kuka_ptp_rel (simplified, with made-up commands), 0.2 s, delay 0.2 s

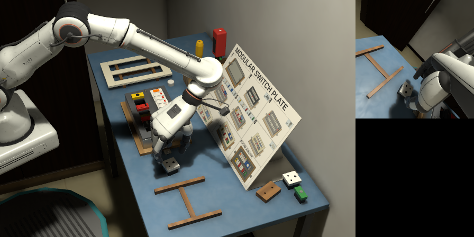R joints 38 46 74 -59 117 110, 433 -407 79, -4 5 -100, -100 7 4, 39, tips 22 25 176, 22 108 178, 9 62 105, -14 57 94, -30 56 84. Torso joints 496. Base. Camera -160 -1231 1155, 45 59 -67, 79 -61 -1

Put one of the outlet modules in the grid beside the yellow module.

PTP_REL {A1 0.03, A2 0.03, A3 0.18, A4 0.16, A5 -0.31, A6 0.21}
